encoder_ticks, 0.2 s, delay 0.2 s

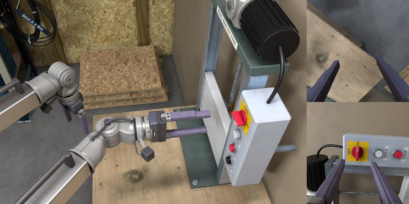R joints -7 126 156 -90 -50 2, 903 -254 469, 73 -68 0, 2 2 -100, 55. L joints 0 166 175 0 -90 0, 793 170 231, 0 0 -100, 0 100 0, 80. Torso joints 880. Camera 448 -478 1078, 52 44 -73, 64 -77 -1
1973,126,156,1022,1482,2071,55,2048,166,175,2048,1026,2048,80,880

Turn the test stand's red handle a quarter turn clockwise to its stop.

done
